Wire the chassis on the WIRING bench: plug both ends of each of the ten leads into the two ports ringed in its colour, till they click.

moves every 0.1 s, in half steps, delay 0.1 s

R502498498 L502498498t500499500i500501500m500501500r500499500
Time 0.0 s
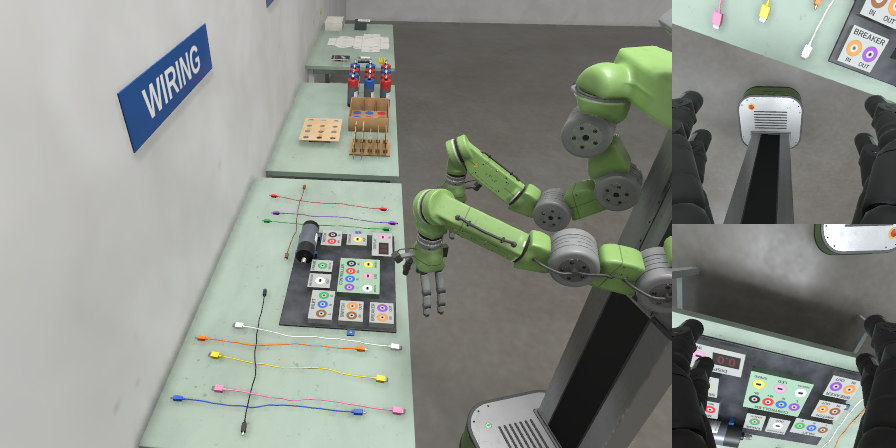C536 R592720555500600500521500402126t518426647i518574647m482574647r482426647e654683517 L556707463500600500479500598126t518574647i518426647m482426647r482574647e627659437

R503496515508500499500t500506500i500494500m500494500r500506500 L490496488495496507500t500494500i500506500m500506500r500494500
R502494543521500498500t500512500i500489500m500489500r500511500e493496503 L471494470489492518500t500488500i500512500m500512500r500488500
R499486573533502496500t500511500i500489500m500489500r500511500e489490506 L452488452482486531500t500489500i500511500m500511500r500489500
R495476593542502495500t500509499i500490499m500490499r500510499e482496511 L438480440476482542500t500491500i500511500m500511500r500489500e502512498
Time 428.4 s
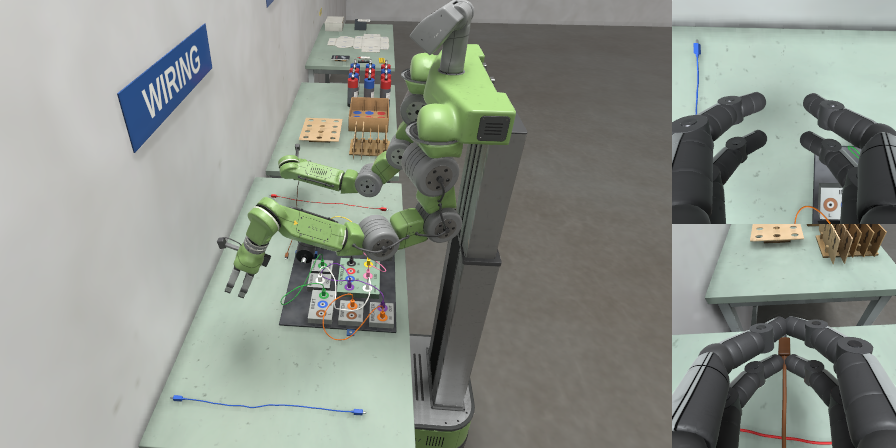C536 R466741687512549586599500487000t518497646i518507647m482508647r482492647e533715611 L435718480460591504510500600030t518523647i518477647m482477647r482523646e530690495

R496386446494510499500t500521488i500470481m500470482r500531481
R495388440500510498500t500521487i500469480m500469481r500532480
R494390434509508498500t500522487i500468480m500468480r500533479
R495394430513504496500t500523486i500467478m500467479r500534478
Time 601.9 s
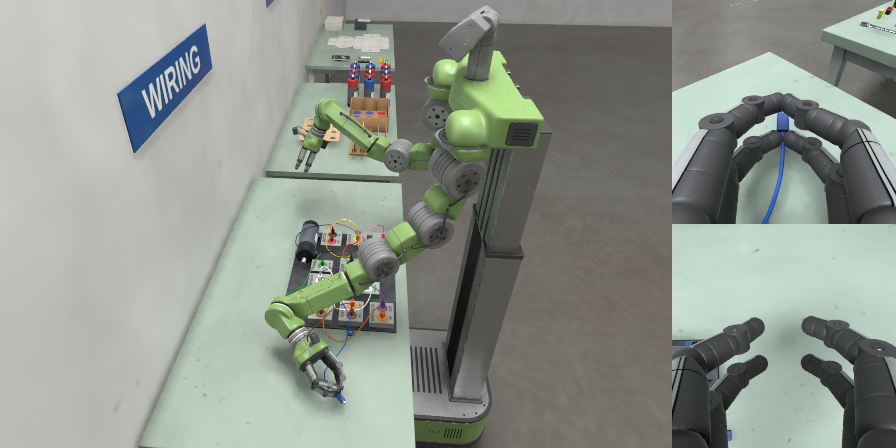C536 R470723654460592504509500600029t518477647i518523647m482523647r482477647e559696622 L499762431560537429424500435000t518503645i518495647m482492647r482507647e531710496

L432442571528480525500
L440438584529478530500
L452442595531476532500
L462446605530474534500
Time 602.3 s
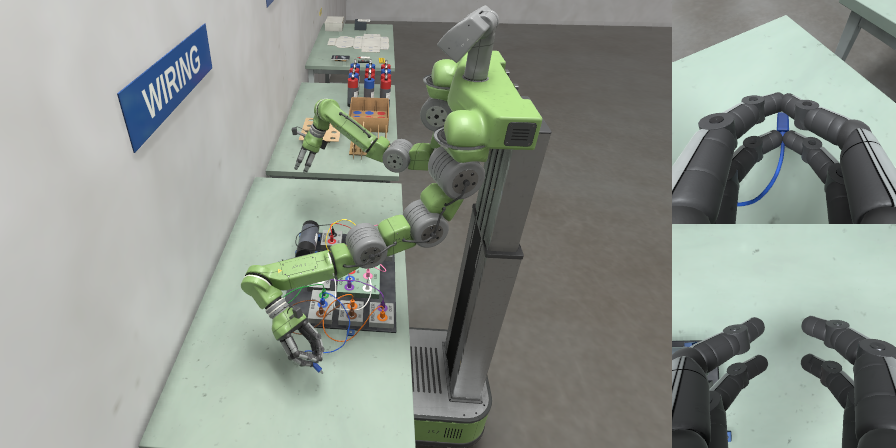C536 R469723654460592504509500600029t518477647i518523647m482523647r482477647e559696622 L485750447559561447433499426000t518503645i518494647m482492647r482507647e523698497

L471450611528474536500
L481456614528474538500
L489462616526474537500e538470523
L496468619525474539500
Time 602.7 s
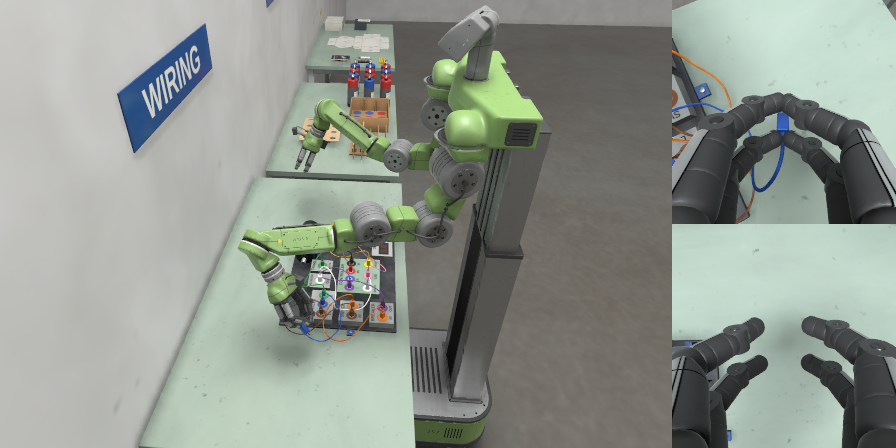C536 R470723654460592504509500600029t518477647i518523647m482523647r482477647e560696622 L479741472546584470447499415000t518503645i518494647m482492647r482507647e525683501

L504474621523476539500e564500528
L512478620521476539500e572508528
L520484613518476536500
L522490602514478533500
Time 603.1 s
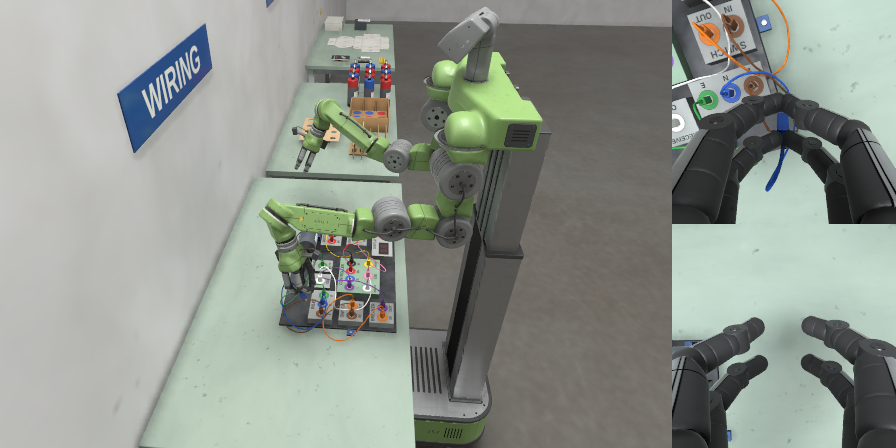C536 R470723654460592504509500600029t518477647i518523647m482523647r482477647e559697622 L479736497522597490462499407000t518503645i518494647m482492647r482507647e540684508

L526496592513482531500
L531502587511484528500
L535506588511482528500
L543514589511482528500
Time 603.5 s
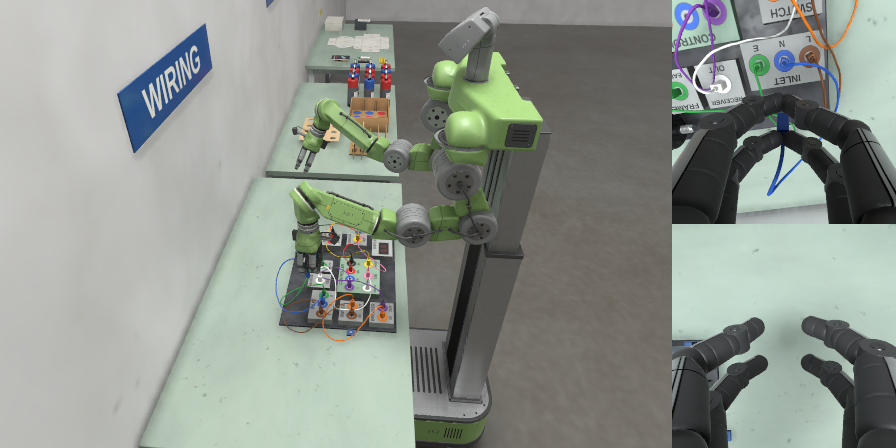C536 R470723654460592504509500600029t518477647i518523647m482523647r482477647e559697622 L484735518500600499474499403000t518503645i518494647m482492647r482507647e556693512

L552520591509482530500
L562526593506482532500
L564528581505484529500
L549522554504490521500
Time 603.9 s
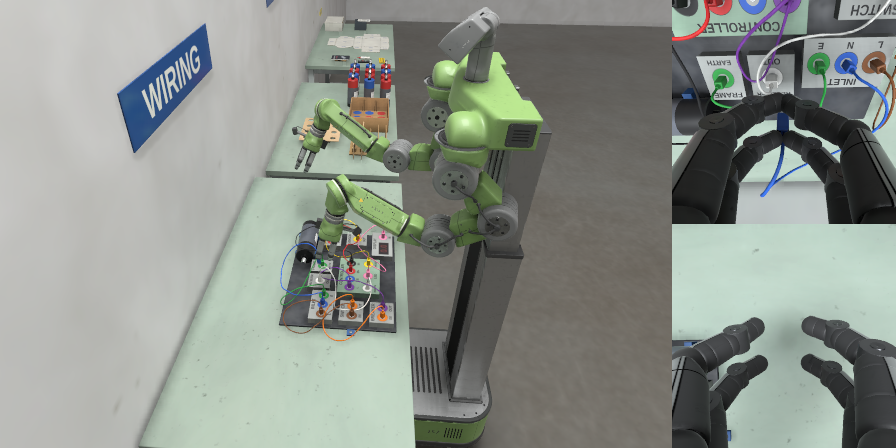C536 R470723654460592504509500600029t518477647i518523647m482523647r482477647e559697622 L494740538477597502488499401000t518503645i518494647m482492647r482507647e575702512

L529514528504496513500
hold
L504502501
hold
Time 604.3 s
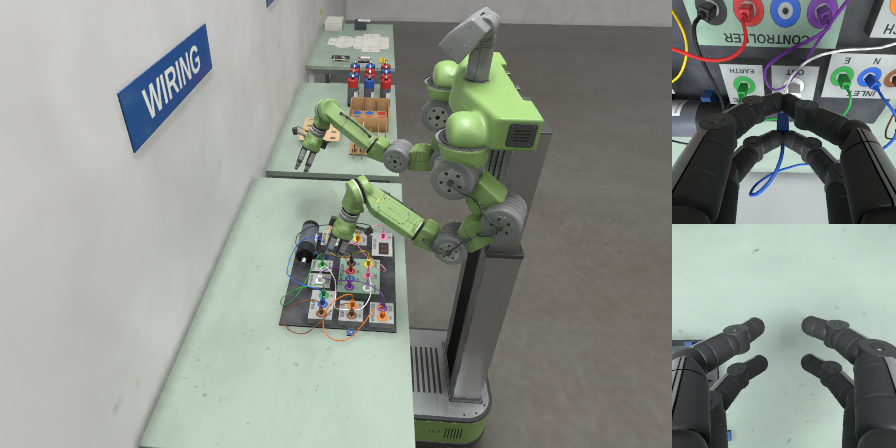C536 R470723654460592504509500600029t518477647i518523647m482523647r482477647e559697622 L499742543469595503491500400000t518503645i518494647m482492647r482507647e585705508

hold
Le482544509
hold
hold
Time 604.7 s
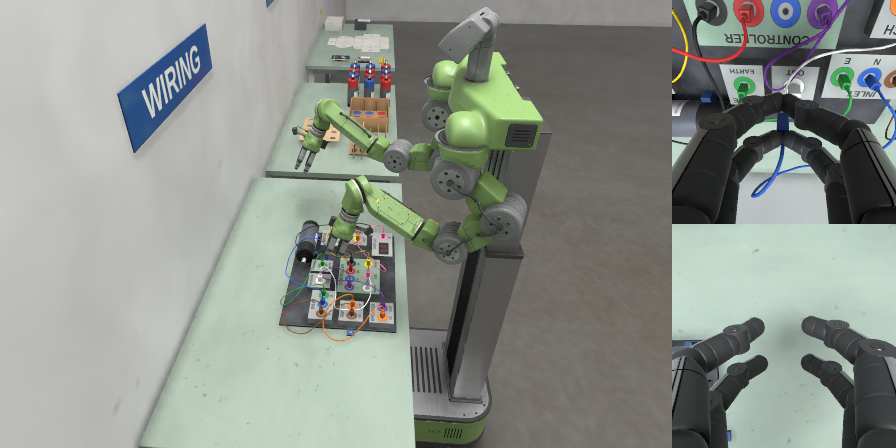C536 R470723654460592504509500600029t518477647i518523647m482523647r482477647e559697622 L500742543469595503491500400000t518503645i518494647m482492647r482507647e585705508

L500500498
hold
hold
hold
B499500500
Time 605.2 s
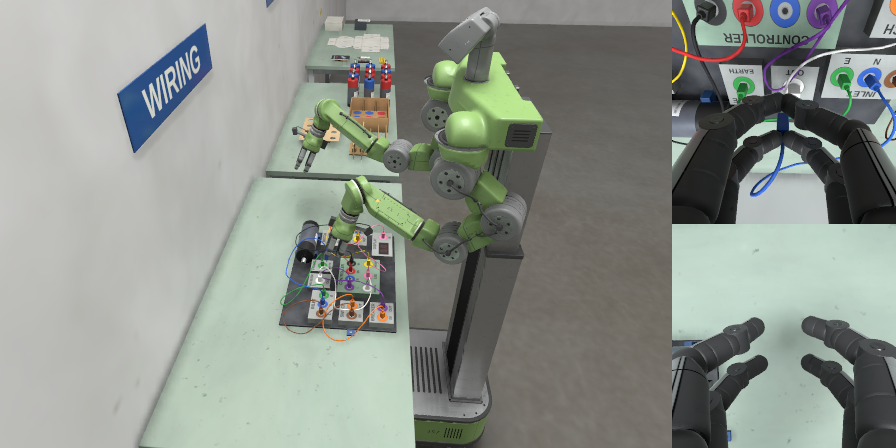C536 R470723654460592504509500600029t518477647i518523647m482523647r482477647e559697622 L499742543469595503491500400000t518503645i518494647m482492647r482507647e585705508

B490500500
B475500500
B462500500
B459500500
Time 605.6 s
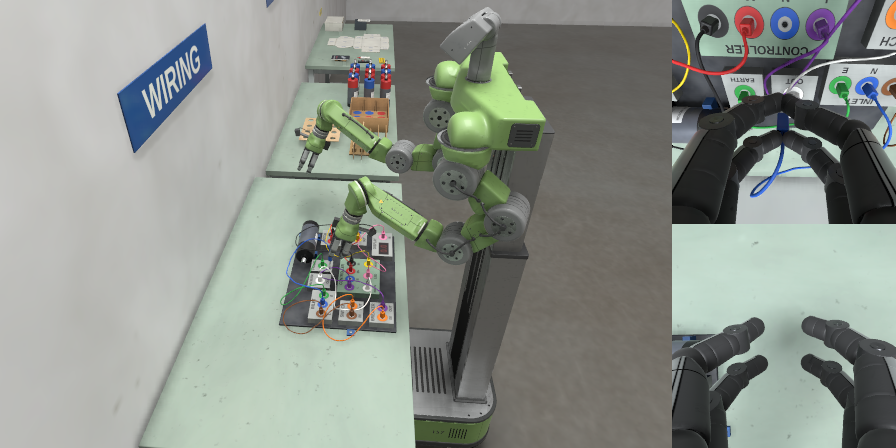C536 R474724654461592504509500600029t518477647i518523647m482523647r482477647e564697622 L504743542470595503491500400000t518503645i518494647m482492647r482507647e590705507

B467500500
B484500500
hold
hold
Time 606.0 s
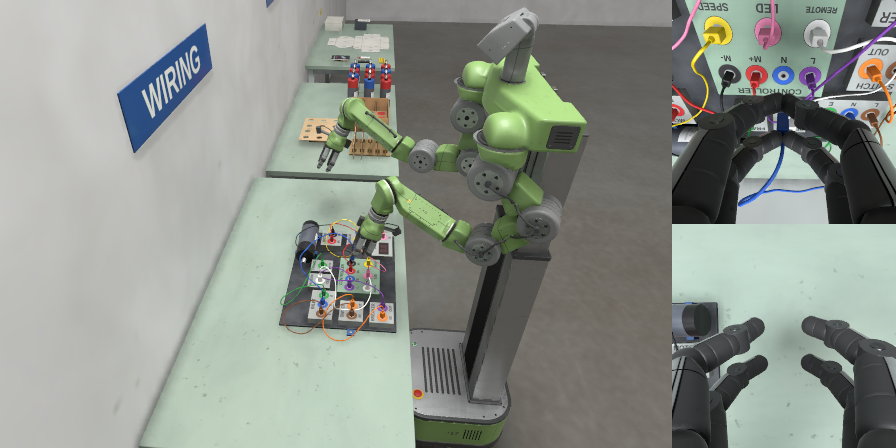C536 R492721652459591504509500600029t518477647i518523647m482523647r482477647e577697621 L521741541468595503491500400000t518503645i518494647m482492647r482507647e603705506

hold
hold
hold
hold
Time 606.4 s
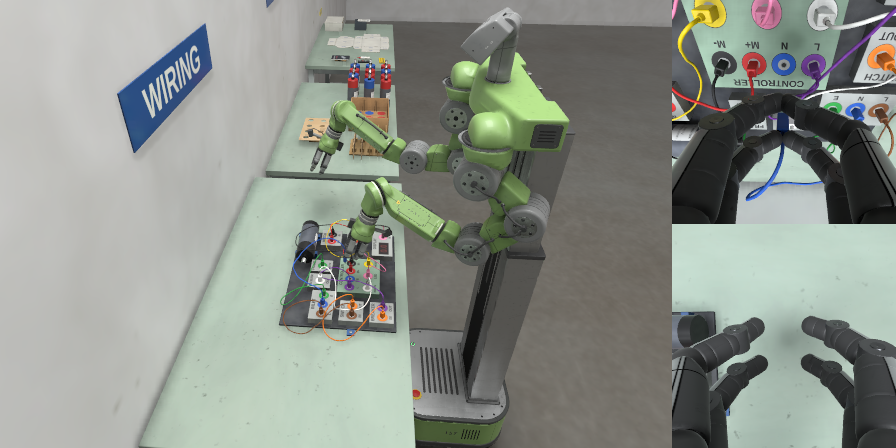C536 R485724653460592504509500600029t518477647i518523647m482523647r482477647e576697621 L515743542470595503491500400000t518503645i518494647m482492647r482507647e602705506

hold
hold
hold
hold
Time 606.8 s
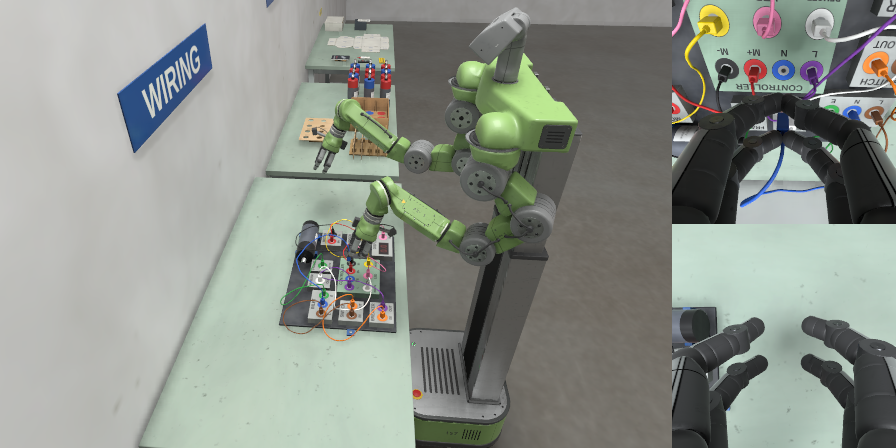C536 R488723653460591504509500600029t518477647i518523647m482523647r482477647e577697621 L517742541469595503491500400000t518503645i518494647m482492647r482507647e602705506

hold
hold
hold
R504498499 L511538498
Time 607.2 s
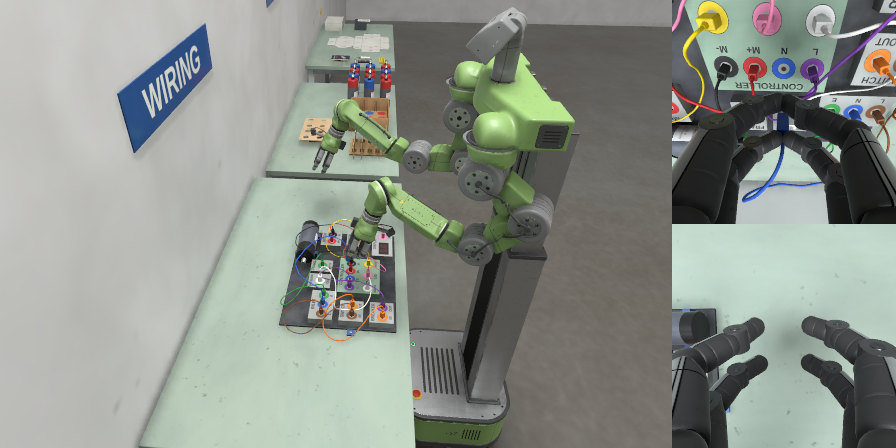C536 R487723653460592504509500600029t518477647i518523647m482523647r482477647e576697621 L517742541469595503491500400000t518503645i518494647m482492647r482507647e602705506

L513574498
L511576498
L504554499500500500500
L504536499
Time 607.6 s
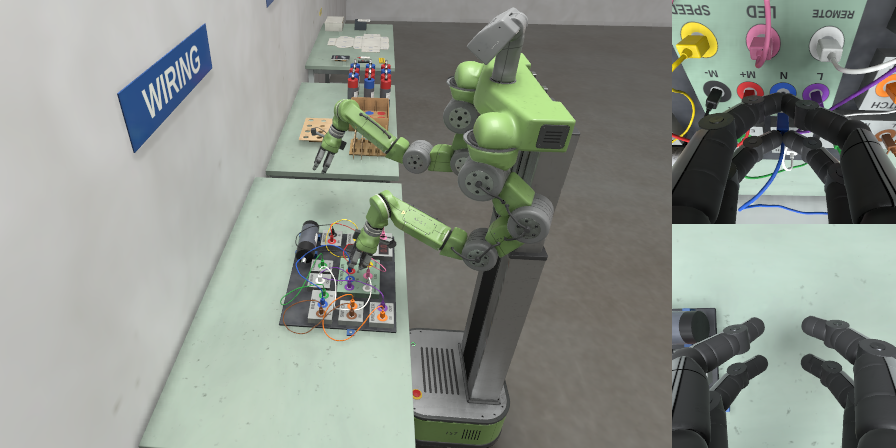C536 R487723653460592504509500600029t518477647i518523647m482523647r482477647e576697621 L519755541469595503491500400000t518503645i518494647m482492647r482507647e605708505

L504524499
L502516498
L502514500
L502510500
